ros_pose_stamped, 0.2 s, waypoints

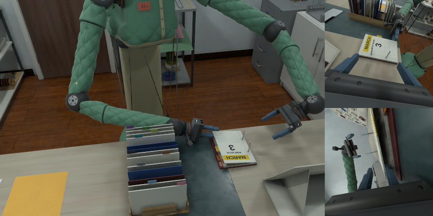R 711 93 48, 34 92 -21, -5 -21 -98, 34. L 857 283 127, -23 -81 -54, -96 27 0, 110. Base. Camera 1575 -504 1012, -74 28 -62, 38 92 -3
right_pose: {position: {x: 0.7113, y: 0.0930, z: 0.0477}, orientation: {x: -0.768, y: 0.130, z: -0.119, w: 0.616}}
right_gripper: {position: 0.0344}
left_pose: {position: {x: 0.8566, y: 0.2832, z: 0.1269}, orientation: {x: 0.532, y: -0.698, z: 0.289, w: 0.383}}
left_gripper: {position: 0.1100}
base: {forward: 0.0000, left: 0.0000, turn_left: 0.000}

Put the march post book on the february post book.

right_pose: {position: {x: 0.6985, y: 0.0611, z: 0.0506}, orientation: {x: -0.765, y: 0.128, z: -0.121, w: 0.619}}
right_gripper: {position: 0.0343}
left_pose: {position: {x: 0.8564, y: 0.2826, z: 0.1273}, orientation: {x: 0.532, y: -0.698, z: 0.289, w: 0.382}}
base: {forward: -0.0008, left: -0.0004, turn_left: 0.001}
